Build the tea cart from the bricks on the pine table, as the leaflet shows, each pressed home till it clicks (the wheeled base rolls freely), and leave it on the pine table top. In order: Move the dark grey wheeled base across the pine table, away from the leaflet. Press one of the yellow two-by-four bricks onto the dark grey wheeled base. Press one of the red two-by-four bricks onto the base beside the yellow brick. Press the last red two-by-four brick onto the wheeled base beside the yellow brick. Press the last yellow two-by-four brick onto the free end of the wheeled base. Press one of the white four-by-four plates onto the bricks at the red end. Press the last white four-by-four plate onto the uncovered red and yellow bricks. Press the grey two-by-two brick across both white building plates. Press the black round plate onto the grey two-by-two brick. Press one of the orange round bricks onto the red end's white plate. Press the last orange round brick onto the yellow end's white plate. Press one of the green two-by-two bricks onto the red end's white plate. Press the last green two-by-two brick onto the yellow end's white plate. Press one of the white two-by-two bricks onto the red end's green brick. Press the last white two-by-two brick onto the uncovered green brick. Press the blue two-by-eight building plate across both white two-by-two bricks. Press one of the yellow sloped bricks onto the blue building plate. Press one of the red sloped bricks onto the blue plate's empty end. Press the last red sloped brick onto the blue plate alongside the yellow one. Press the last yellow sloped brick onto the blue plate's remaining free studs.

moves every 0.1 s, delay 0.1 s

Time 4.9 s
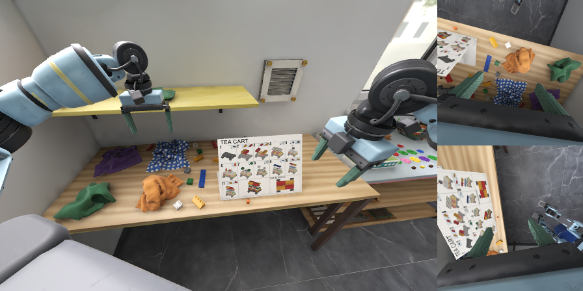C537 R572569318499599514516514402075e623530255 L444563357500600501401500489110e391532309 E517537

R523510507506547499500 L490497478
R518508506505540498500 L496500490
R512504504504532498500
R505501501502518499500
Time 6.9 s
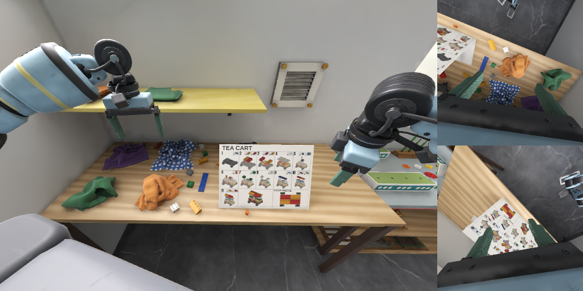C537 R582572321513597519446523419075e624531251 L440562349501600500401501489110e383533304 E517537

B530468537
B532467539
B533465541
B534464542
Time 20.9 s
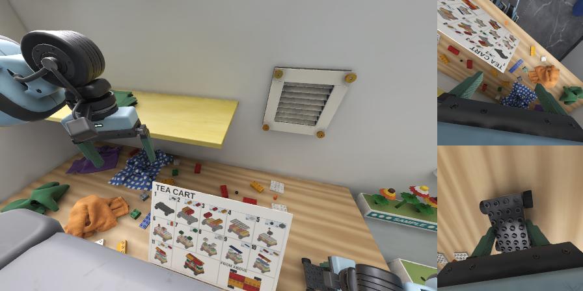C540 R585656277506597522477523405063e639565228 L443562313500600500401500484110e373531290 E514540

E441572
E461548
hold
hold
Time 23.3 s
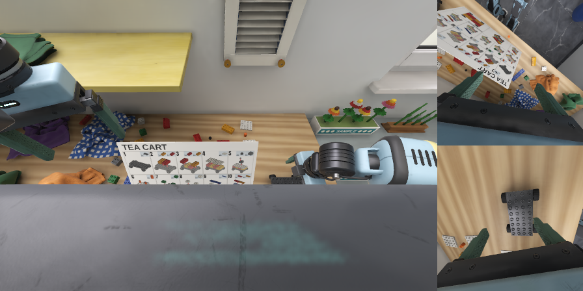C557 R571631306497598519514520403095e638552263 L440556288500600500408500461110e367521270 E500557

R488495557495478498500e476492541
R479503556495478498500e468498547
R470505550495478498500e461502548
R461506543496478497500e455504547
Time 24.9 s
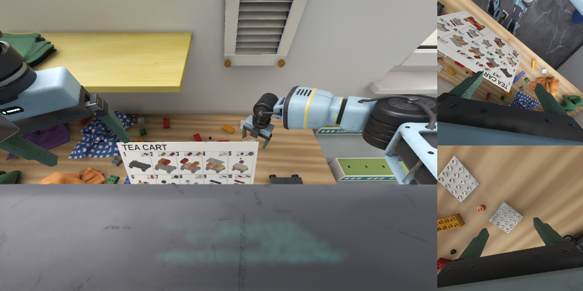C557 R542642350500600500583500444095e596557303 L442556286500600500408500461110e368520271 E500557

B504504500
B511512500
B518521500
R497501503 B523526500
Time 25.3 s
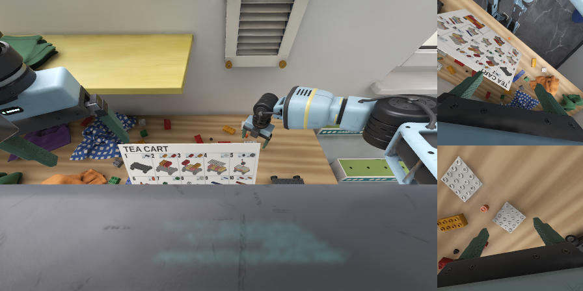C557 R542642350500600501583501444095e596557303 L442556286500600500408500461110e368520271 E500557

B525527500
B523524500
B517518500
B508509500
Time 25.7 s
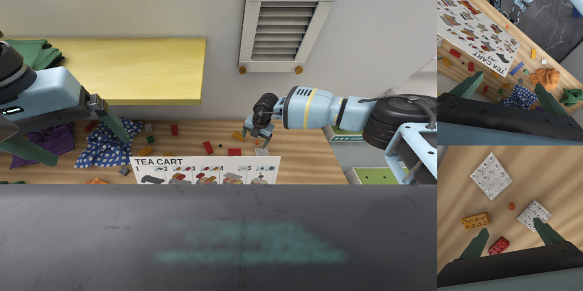C557 R542642350500600500583500444095e598557301 L443556286500600500408500461110e370520270 E500557

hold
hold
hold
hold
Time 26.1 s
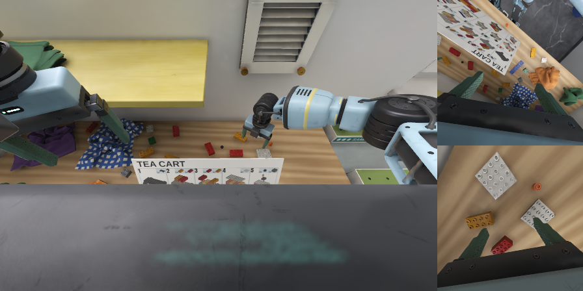C557 R542642350500600500583500444095e595557304 L442556286500600500408500461110e368520272 E500557

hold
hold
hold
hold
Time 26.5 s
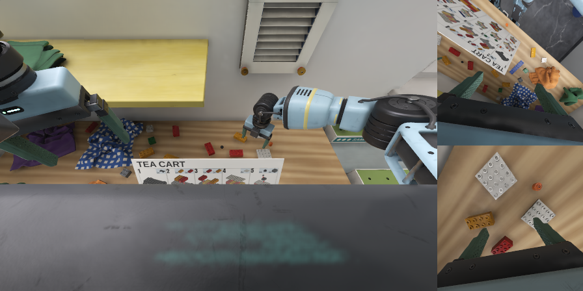C557 R542642350500600500583500444095e596557303 L442556286500600500408500461110e369520271 E500557

hold
R494501506
R488503512
R478506521
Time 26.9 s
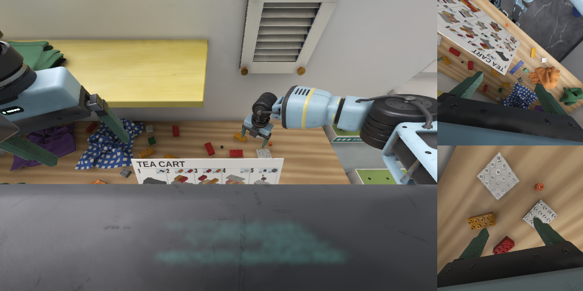C557 R541642352500600500583500444095e595557303 L442556286500600500408500461110e368520271 E500557

R472507528
R474506525
R483504516
R493501508
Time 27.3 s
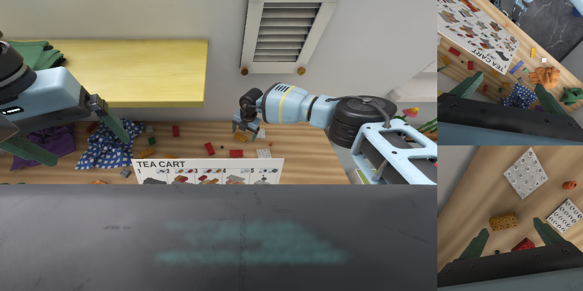C557 R531645361500600500583500444095e580561307 L442556286500600500408500461110e369520271 E500557

R498500503
hold
hold
hold
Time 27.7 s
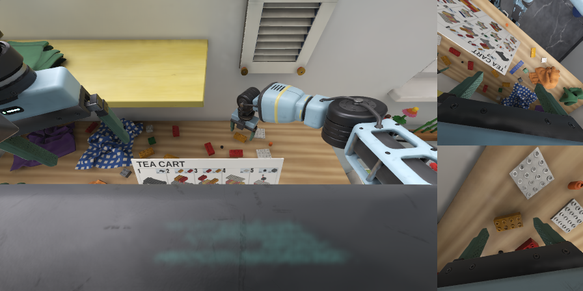C557 R529645363500600500583500444095e576562308 L442556286500600500408500461110e368520271 E500557

hold
hold
R499504501500499500467
R498507502
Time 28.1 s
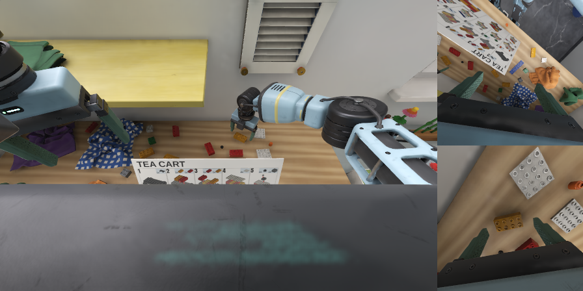C557 R529645363500600500583500444094e576562308 L442556286500600500408500461110e368520271 E500557

R498508501
R499505501
R499505500
R500506500
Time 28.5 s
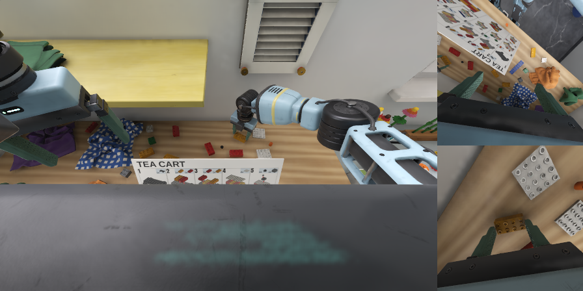C557 R529648363500600500583500445062e574564307 L442556286500600500408500461110e369520271 E500557

hold
hold
hold
hold
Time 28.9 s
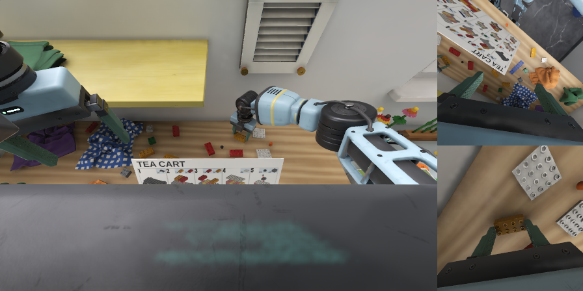C557 R529649363500600500583500445062e573565307 L442556286500600500408500461110e369520271 E500557

R500501500500500500479
hold
hold
hold
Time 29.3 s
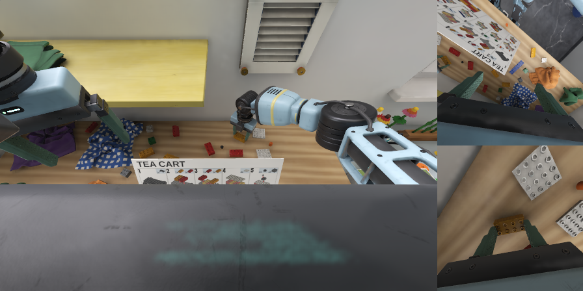C557 R529649363500600500583500445057e573565307 L442556286500600500408500461110e369520271 E500557

R500497500
R501488500
R511478496500501500500
R527473488500504500500
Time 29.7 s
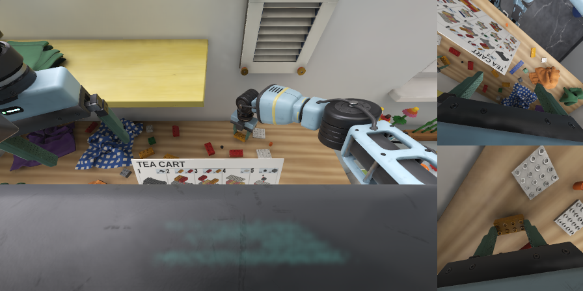C557 R529645363500600500583500445057e574563307 L442556286500600500408500461110e369520271 E500557

R543478480500508500500
R552488475499513501500
R556496474499516501500
R556500474499516500500
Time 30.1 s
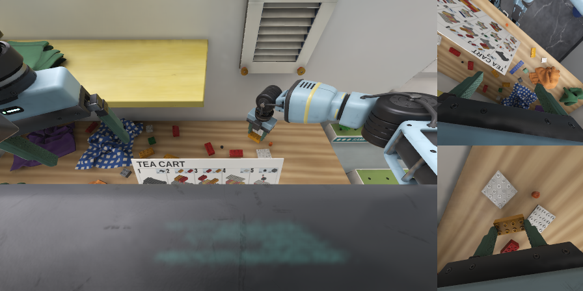C557 R548638354500600500574501433057e595556303 L442556286500600500408500461110e368520271 E500557

R554500472499516500500
R553500469499517500500e545491468
R547500462500517500500e542490466
R535500453500516500500
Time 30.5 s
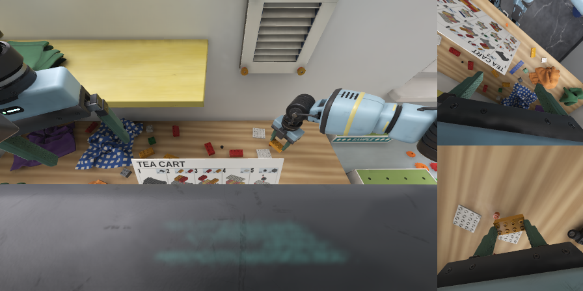C557 R571638342500600500556500417057e617553291 L442556286500600500408500461110e368520271 E500557

R524501445499516500500
R514500441499516500500
R508500439499517500500
R506500438499517500500
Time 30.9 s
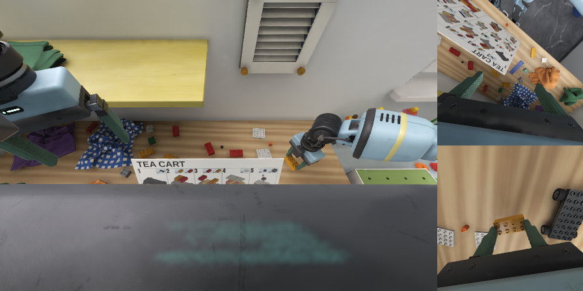C557 R580638318500600500534500406057e632551274 L442556286500600500408500461110e368520271 E500557

R505500439499516500500
R504499441500516500500
R504499450500515500500
R503500466499513500500
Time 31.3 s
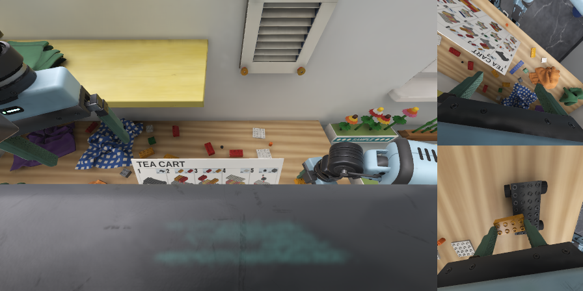C557 R582638295500600500513501401057e641551256 L442556286500600500408500461110e368520271 E500557

R501501481499509500500
hold
R500500499
hold
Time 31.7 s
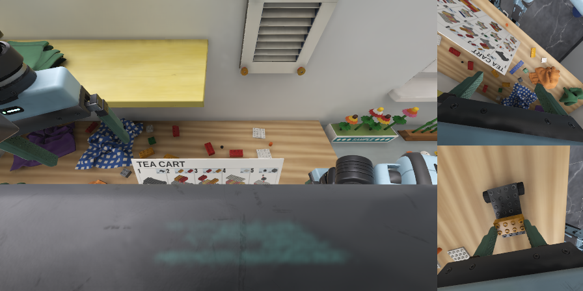C557 R583638285500600500500500400057e643551249 L442556286500600500408500461110e369520271 E500557

hold
hold
hold
hold
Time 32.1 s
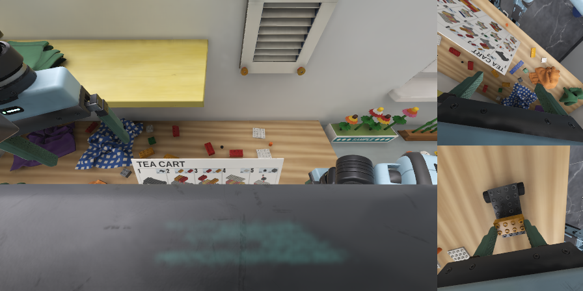C557 R583638285500600500500500400057e643550250 L442556286500600500408500461110e368520271 E500557

hold
hold
hold
hold
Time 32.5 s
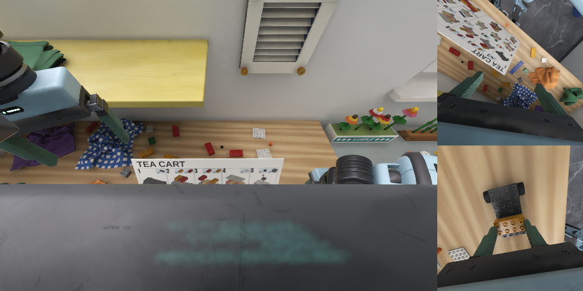C557 R583638285500600500500500400057e643550250 L442556286500600500408500461110e368520271 E500557

R500500499
hold
hold
hold
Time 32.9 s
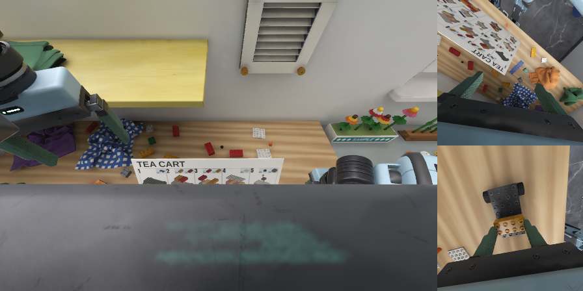C557 R583638285500600500500500400057e643550249 L442556286500600500408500461110e369520271 E500557

R500502499
R500504499
R500505499
R500505500
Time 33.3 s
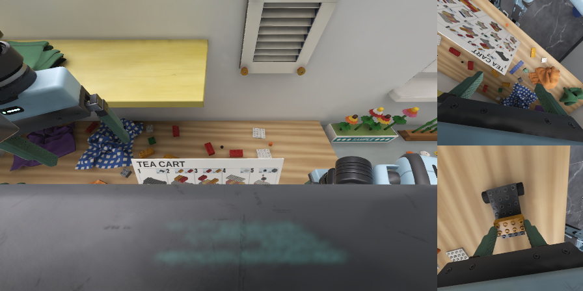C557 R583639285500600500500500400057e643551250 L442556286500600500408500461110e368520271 E500557

R500505500
R500505500e499499504
R500506500
R501510500
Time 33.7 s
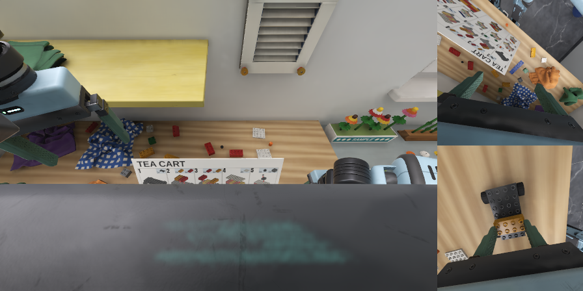C557 R583640285500600500500500400057e643551251 L442556287500600500408500461110e369520271 E500557

R501513500
R502515500499500501500
R503516500
R503516500
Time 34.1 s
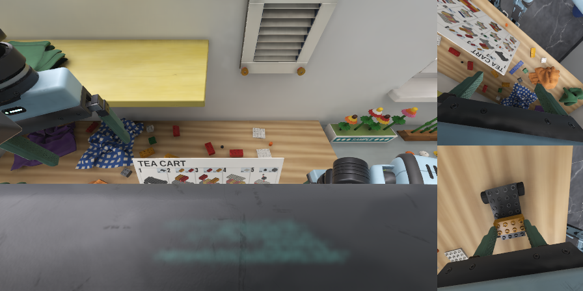C557 R583640286499600500500500400057e643551252 L443557287500600500408500461110e369520272 E500557

hold
hold
hold
hold
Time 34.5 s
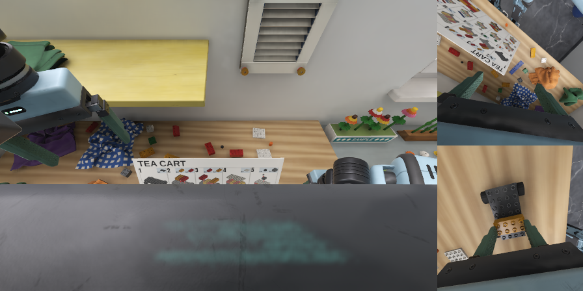C557 R583640285499600500500500400057e643551251 L443557287501600500408500461110e369520272 E500557

R503511500
R503506500500500500500
hold
R501505500
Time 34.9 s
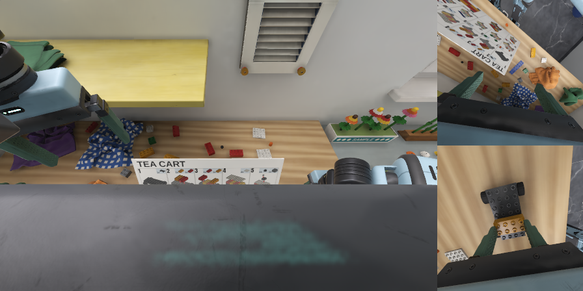C557 R583640285499600500500500400057e643551250 L442556286500600500408500461110e369520271 E500557

hold
hold
hold
R501501500
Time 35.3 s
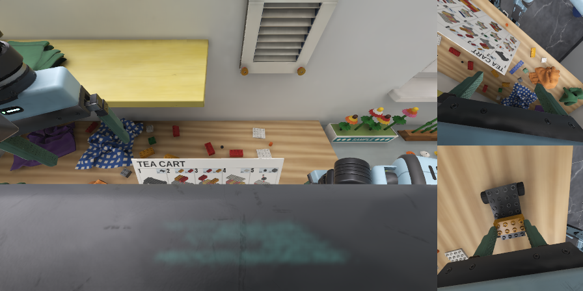C557 R583640285499600500500500400057e643551250 L442556286500600500408500461110e369520271 E500557

R501498500
R500497500
R500498500
R500501500
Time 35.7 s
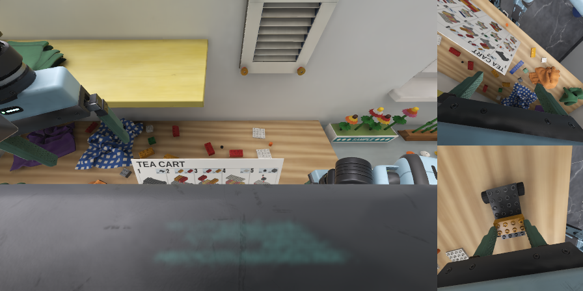C557 R583639285499600500500500400057e643550250 L442556286500600500408500461110e368520271 E500557

R500503501
R500504500
R500505500
R500506500
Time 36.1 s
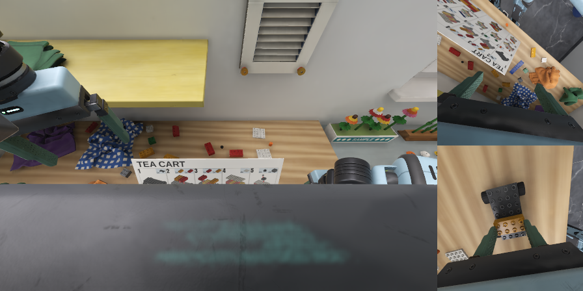C557 R583640285499600500500500400057e643551250 L442556286500600500408500461110e368520271 E500557

R500508500
R501510500
R501512500499501500500
R502512500
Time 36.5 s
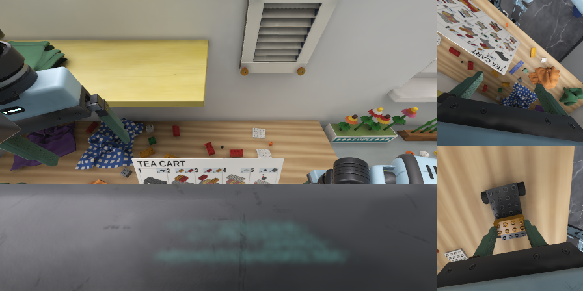C557 R583641286499600500500500400057e643551251 L442556287500600500408500461110e369520272 E500557

hold
R502506499
R502502499500500500500
hold
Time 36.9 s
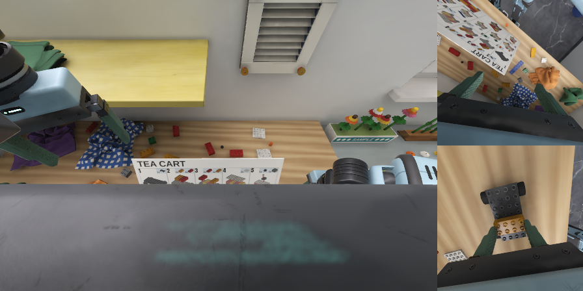C557 R583641285499600500500500400057e643551251 L442556286500600500408500461110e369520271 E500557

hold
hold
hold
hold
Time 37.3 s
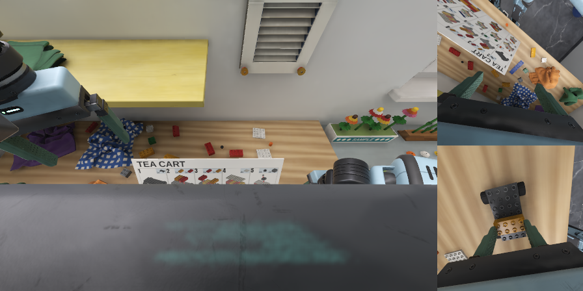C557 R583641285499600500500500400057e643551250 L442556286500600500408500461110e369520271 E500557

hold
hold
hold
hold
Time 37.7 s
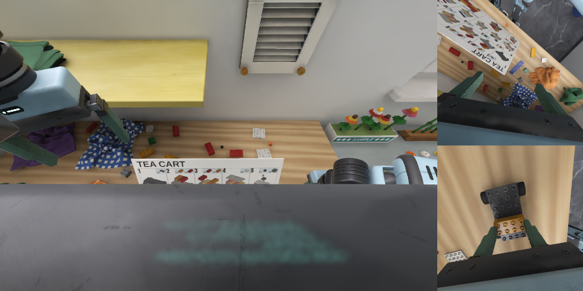C557 R583641285499600500500500400057e643551250 L442556286500600500408500461110e369520271 E500557

hold
R500500500
hold
hold
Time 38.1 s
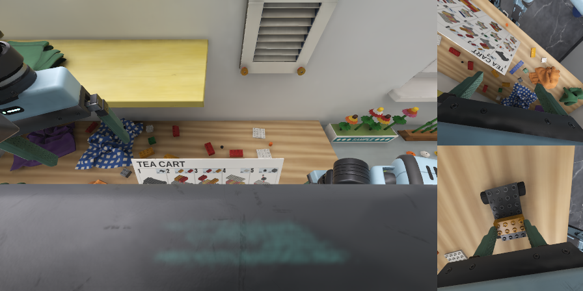C557 R583641285499600500500500400057e643551250 L442556286500600500408500461110e368520271 E500557

hold
R500500500500500500510
R500500500500500500509
hold
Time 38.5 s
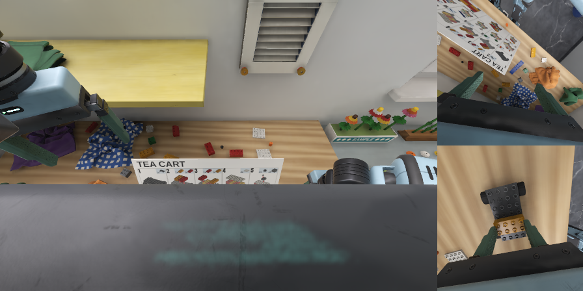C557 R583641285499600500500500400063e643551250 L442556286500600500408500461110e369520271 E500557

hold
R500500500
R500493501
R500485505
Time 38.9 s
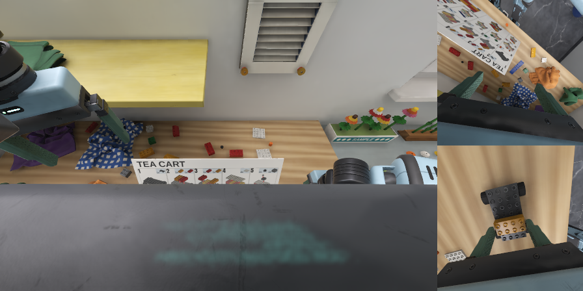C557 R583641285499600500500500400066e643551250 L442556286500600500408500461110e368520271 E500557

R501483524500504500500
R502486546500509499500
R502493562499516500500
R502501567499522500500e483503541
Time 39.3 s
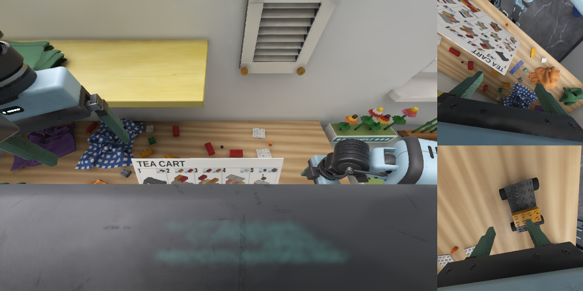C557 R584634299500600500491500400066e642550254 L442556286500600500408500461110e368520271 E500557

R503506569500526500500e479504543
R503507569501526499500e476506541
R500507569501526499500e471508541
R494508566500526500500e466510542
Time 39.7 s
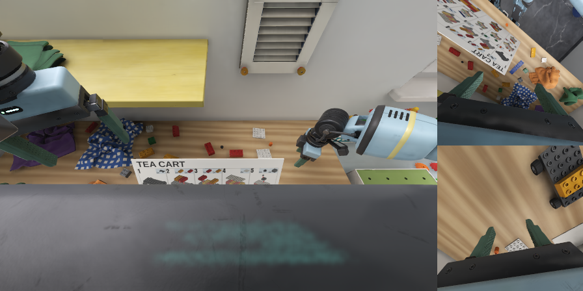C557 R585636328500600500455500411066e633552272 L442556286500600500408500461110e369520271 E500557

R475509550500526500500
R452510528501526499500
R437508508501526499500
R433508494501526499500
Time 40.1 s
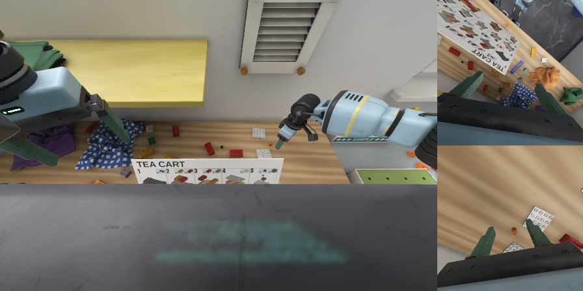C557 R570640346500600500424499435066e618557289 L442556286500600500408500461110e368520271 E500557

R432508488500526500500e466510522
R432507488500526500500e462510521
R435506489500526500500e460511518
R436506489500526500500
